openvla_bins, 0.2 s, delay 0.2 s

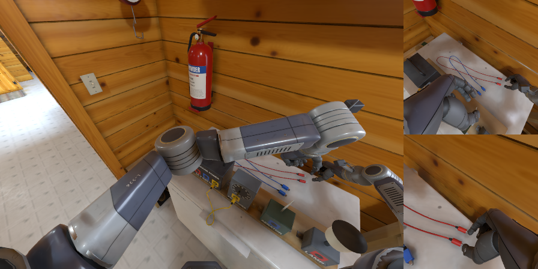R 556 207 693, -35 66 67, 32 -59 74, 11, tips 15 28 124, 15 65 126, 7 43 74, -10 40 66, -21 39 60. L 334 94 439, 59 71 38, 30 24 -92, 26, tips 15 -27 124, 24 -68 125, 6 -67 125, -10 -40 66, -22 -39 60. Base. Head 0 42. Camera 688, 0 -74 -67

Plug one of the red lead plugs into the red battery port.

128 128 128 128 128 128 30 128 128 128 128 128 128 128 128 128 128 128 128 128 128 128 128 128 128 128 128 128 70 128 128 128 128 128 128 128 128 128 128 128 128 128 128 128 128 128 128 128 128
